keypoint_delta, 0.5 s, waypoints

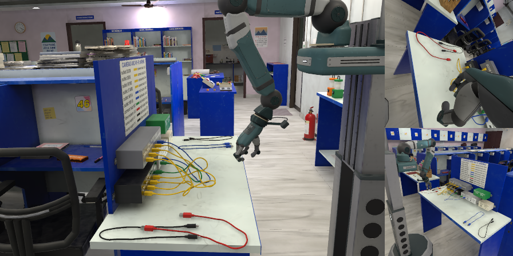R 192 402 1105, 5 97 25, -89 16 -43, 18, tips 17 24 106, 17 70 108, 6 43 74. Base. Camera 546, -1 24 97, 100 3 0

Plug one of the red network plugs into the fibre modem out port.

R500610500496502498504500502t500500500i500500500m500500500 B500500500
